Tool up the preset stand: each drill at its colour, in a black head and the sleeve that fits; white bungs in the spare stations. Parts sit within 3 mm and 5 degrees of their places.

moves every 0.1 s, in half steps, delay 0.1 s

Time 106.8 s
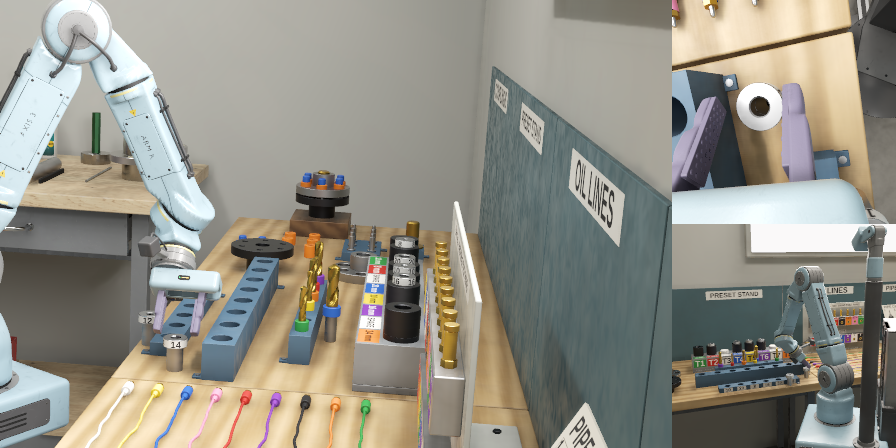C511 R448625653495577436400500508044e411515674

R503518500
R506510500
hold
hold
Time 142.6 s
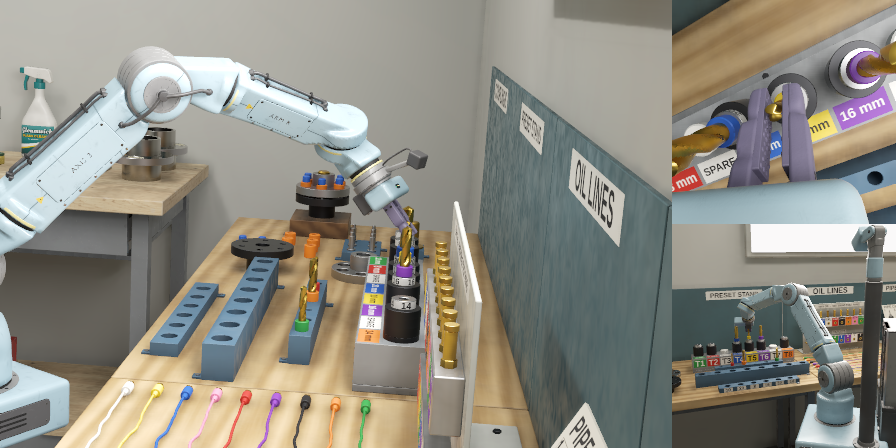C511 R542592700561577479467501405009e440534677

R500504500
hold
hold
R500502500499500501510
hold
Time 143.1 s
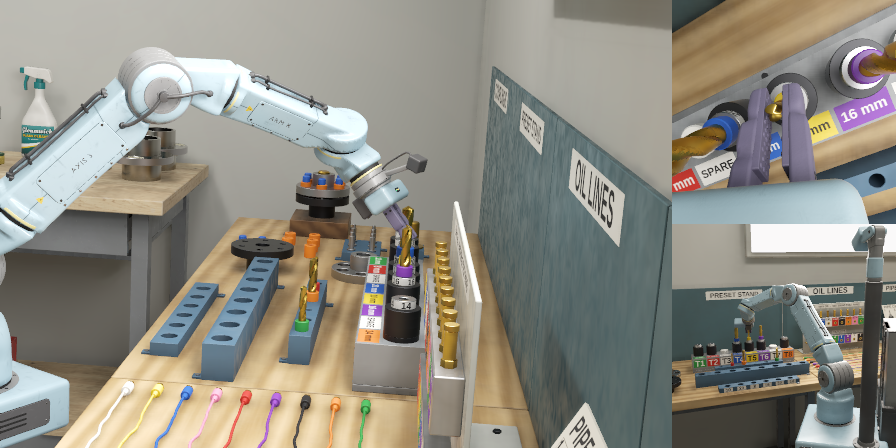C511 R542593700561576479467501405009e440534677

R500500500500500500500
hold
R499496499
R499492496
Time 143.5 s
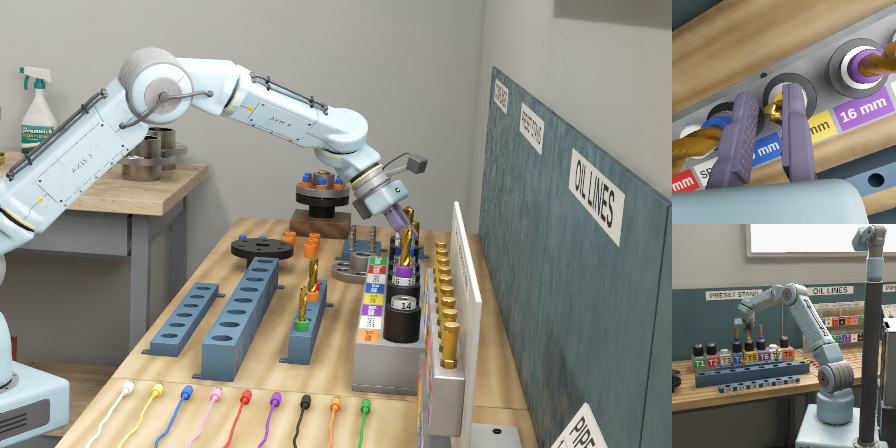C511 R542593700561577479467500405019e440534677

R499482496
R499470499
R494458503
R486446505499502499500
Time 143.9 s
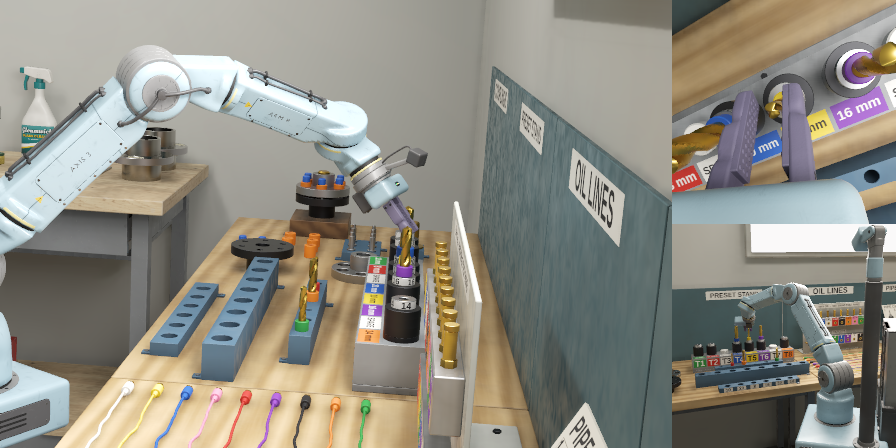C511 R542588700561577479467500405019e438533676

R468460513499504499500
R447494522500506497500
R431528528499506496509
R425546531497506494500e461474517
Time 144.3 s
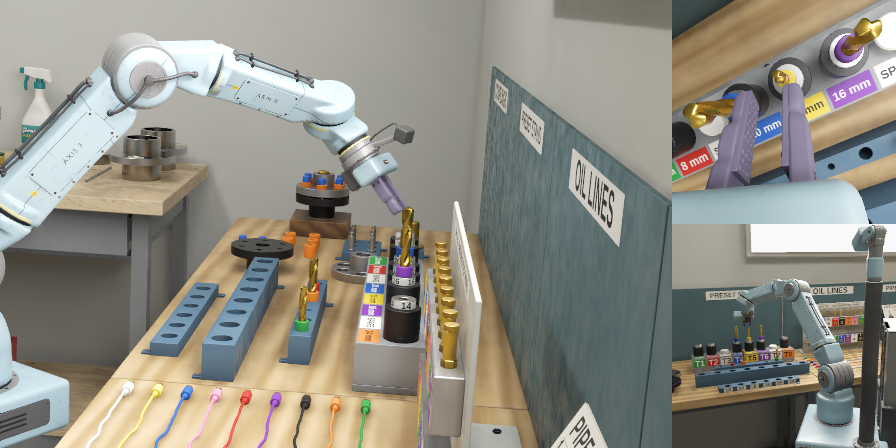C511 R533583703562575477464501407019e430526679

R424554532497508494500
R425554531497508497500
R424554532497508497500
R425552531499508496500
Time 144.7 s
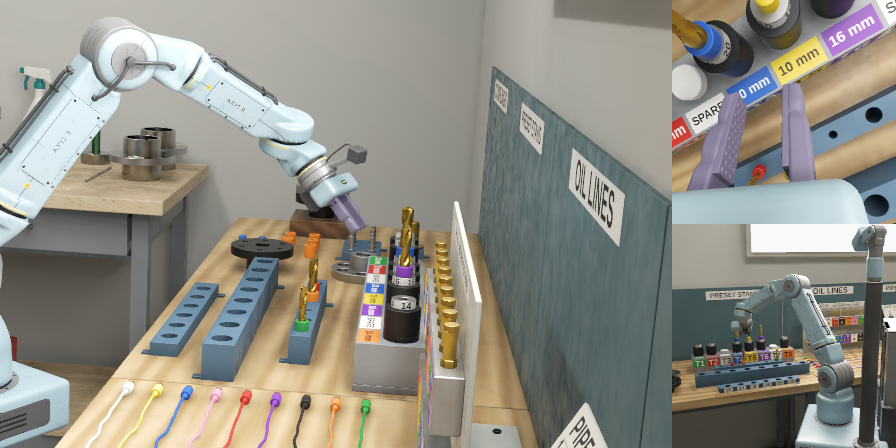C511 R516595710563573472459500409028e422523684

R432542527500506497500
R450528519499506499500
R471514510499504499500
hold
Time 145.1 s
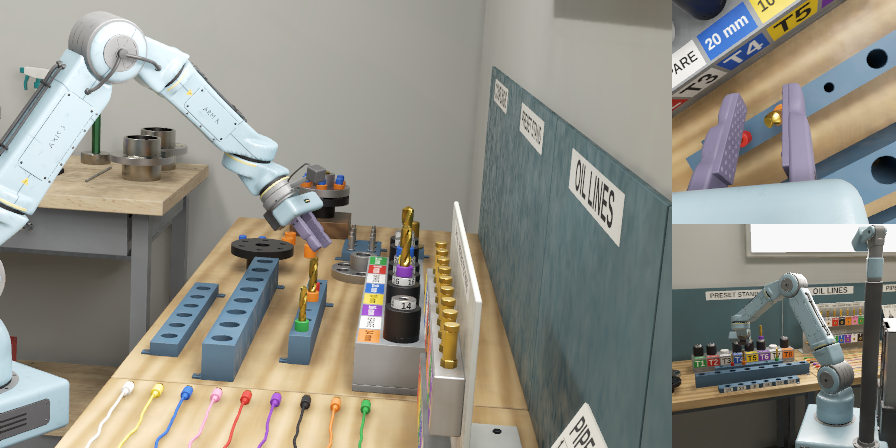C511 R503603716563571468455500411028e419522688

R499500501
hold
hold
R503506506500500500496
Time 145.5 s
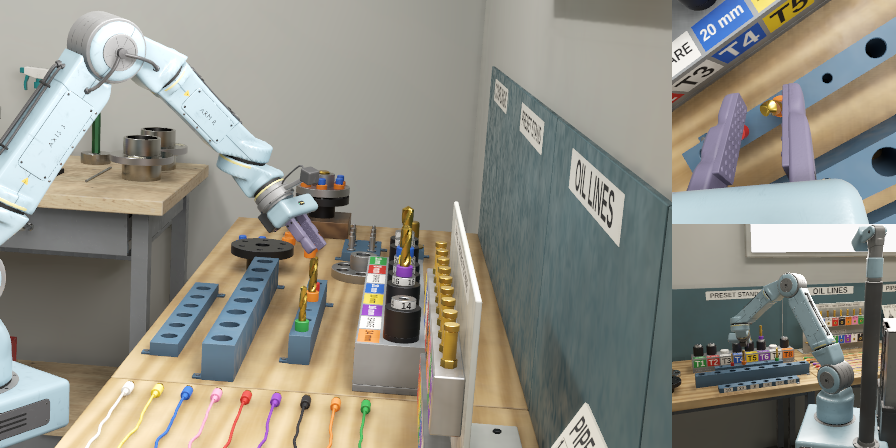C511 R503603716563571468455500411028e419522689

R505518509
R504540507
R501554504
R503542506
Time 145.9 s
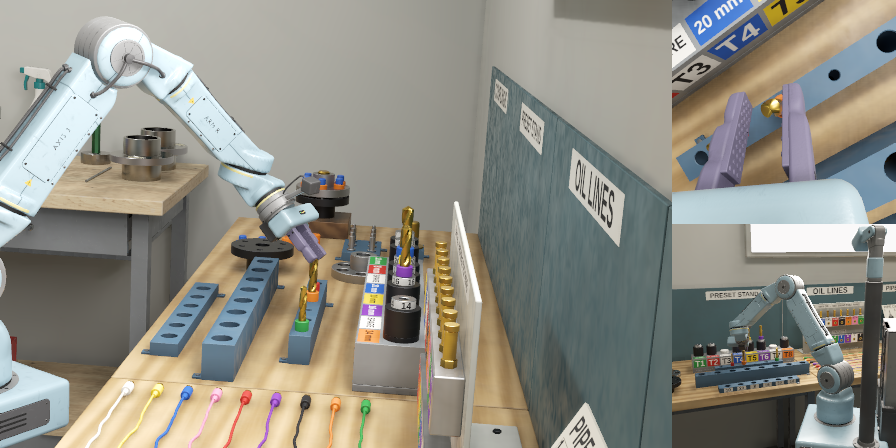C511 R504611717563571468455500411024e422525692

R504518507
R503504506
hold
hold
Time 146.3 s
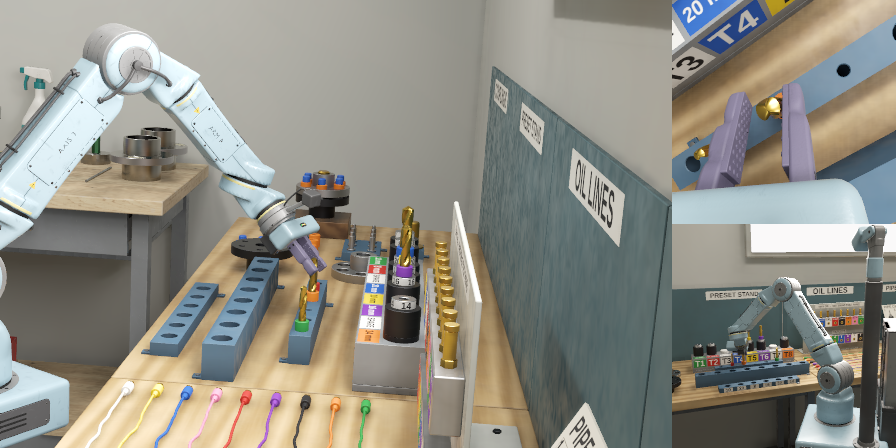C511 R504613719563571468455500411024e424526693

R500500500500500500476
hold
hold
hold
R500500500
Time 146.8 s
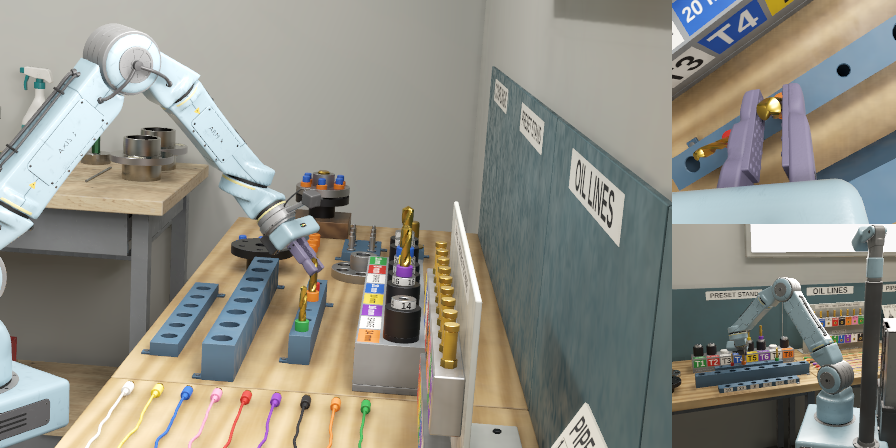C511 R504613718563571468455500411013e424526693

hold
R500496500
R500482500
R500462500e489486483
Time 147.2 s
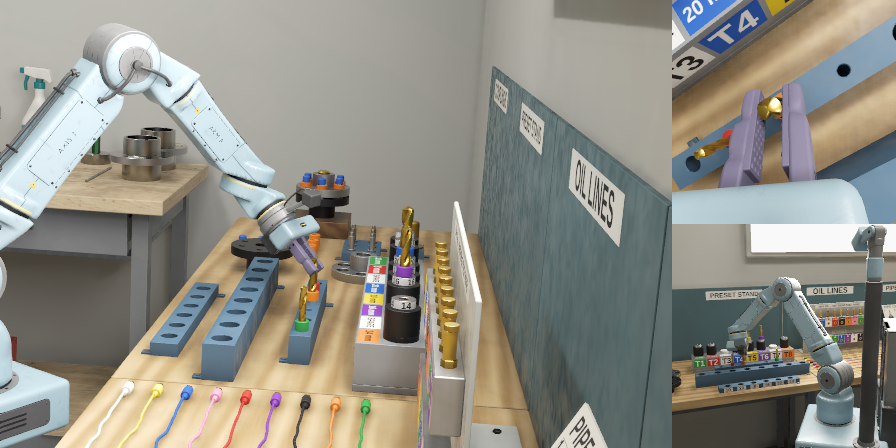C511 R504612719563571468455500411013e423526693

R499436499
R500416497
R503420492
R511438482
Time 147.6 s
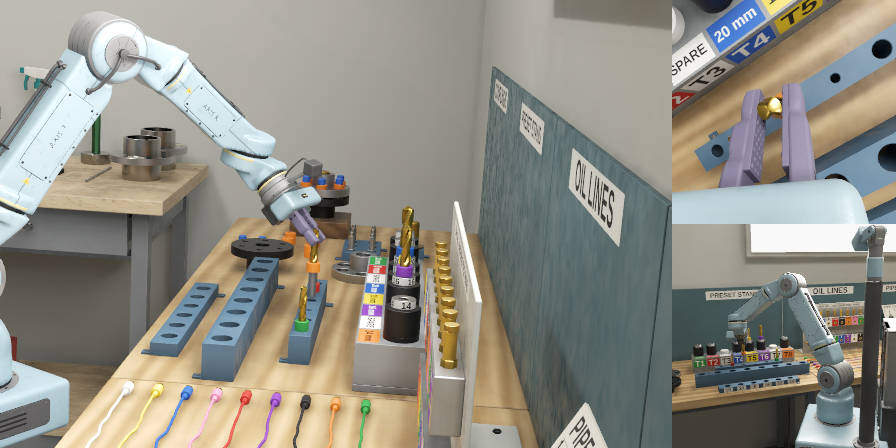C511 R504596718563571468455500411013e417521688

R523454457
R534462431
R542468412
R543472411
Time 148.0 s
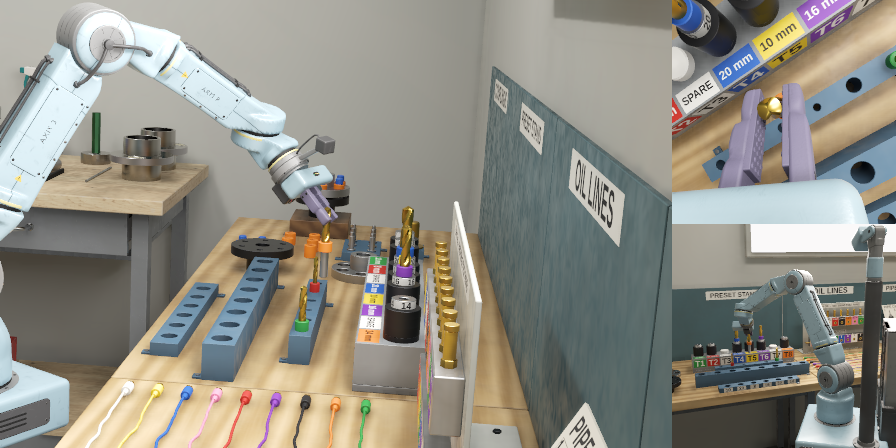C511 R511587704563571468455500411013e416518681

R542470412
R543472414
R543474414
R543474411
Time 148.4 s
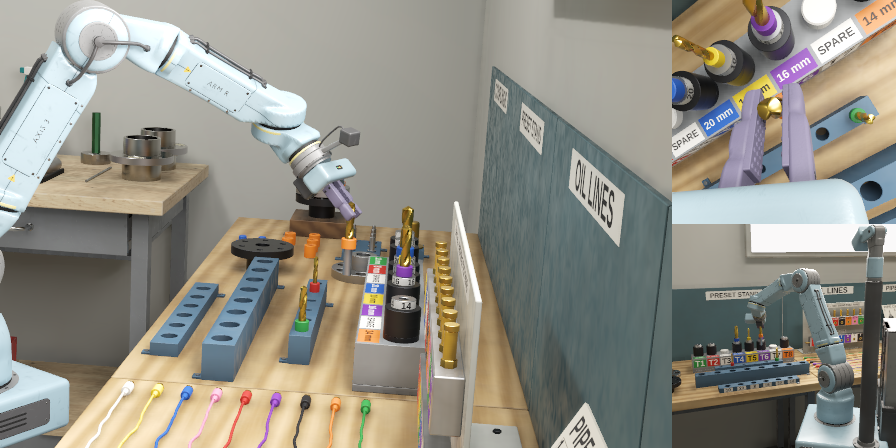C511 R520581685563571468455500411013e417517673

R543474411e514504457
R543476411
R545478410
R543480414
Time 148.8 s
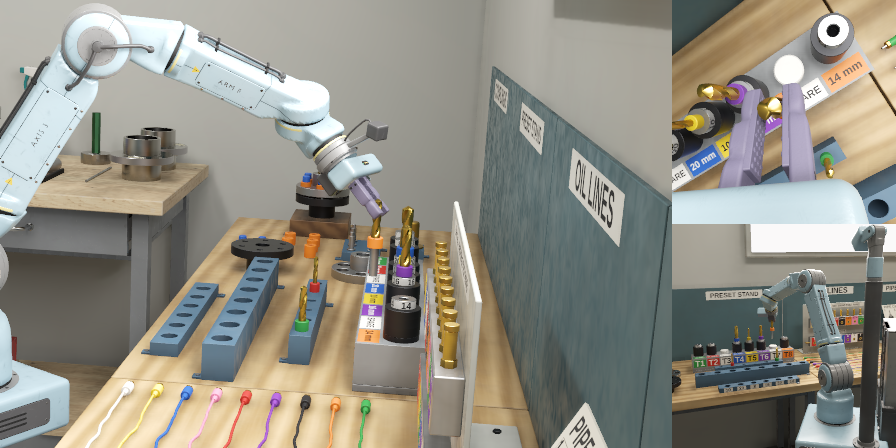C511 R530576665563571468455500411013e421519664

R540488414
R537498419
R526510446
R514518474
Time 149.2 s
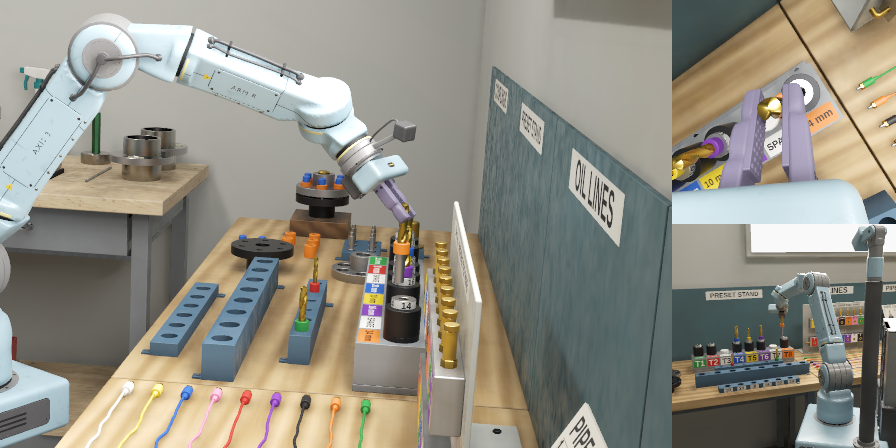C511 R538576648563571468455500411013e426522657

R505512490
hold
hold
hold
R500506500
